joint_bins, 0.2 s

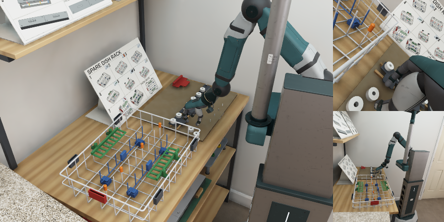R joints -79 42 129 -28 -1, 131 455 58, 1 0 -100, 18 98 0, 20, tips 15 22 124, 15 71 126, 6 44 74. Torso joints 751. Base. Camera -1062 164 998, 77 27 -58, 33 -94 0

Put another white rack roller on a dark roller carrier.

128 129 128 128 128 55 128 128 128 128 128 128 128 128 128 128 128 128 128
